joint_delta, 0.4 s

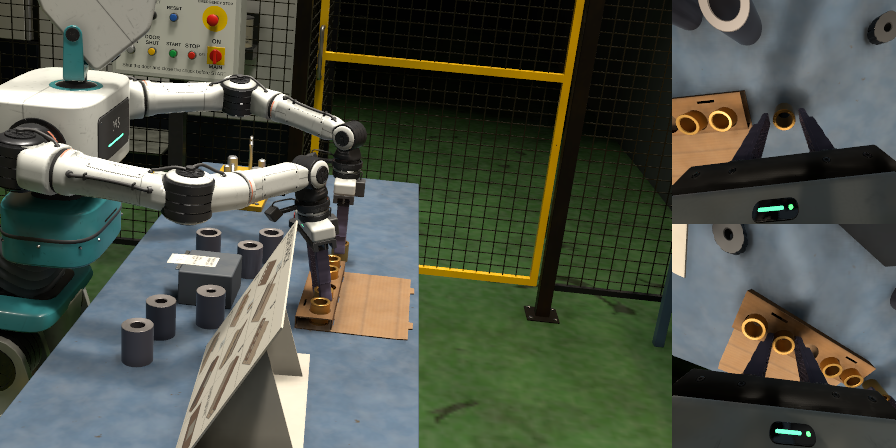R joints 86 12 -90 68 -99 80 -145, 584 -29 45, 17 7 -98, -37 93 0, 39. L joints 93 29 -103 58 99 -82 29, 603 255 42, 0 0 -100, -2 100 0, 54. Torso joints 365. Base. Camera 672 -1756 825, -4 94 -34, 99 7 8

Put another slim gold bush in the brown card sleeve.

R500500500500500500500515 L500500500499500500500474
